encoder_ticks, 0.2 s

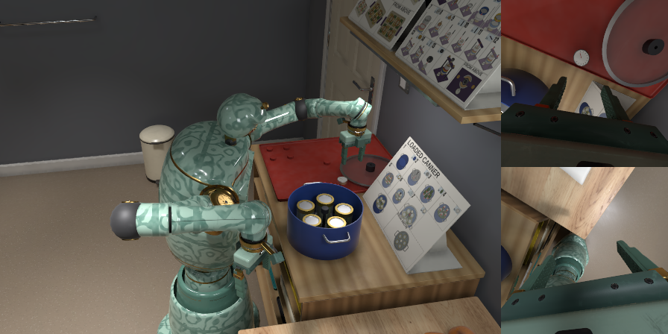R joints 66 137 -37 141 -86 102 -168, 229 -419 196, 0 0 -100, -48 -88 0, 110. L joints 104 45 -73 92 145 -138 -145, 544 262 158, -2 -1 -100, 90 43 -2, 62. Torso joints 228. Base. Camera 319 -1267 1100, -9 83 -54, 99 10 -1
2797,3604,1626,3647,1067,3205,133,110,3228,2565,1221,3095,3700,474,404,62,228,0,0,2048

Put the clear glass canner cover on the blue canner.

2796,3603,1627,3648,1066,3205,135,110,3205,2568,1235,2968,3629,485,400,62,228,0,0,2048
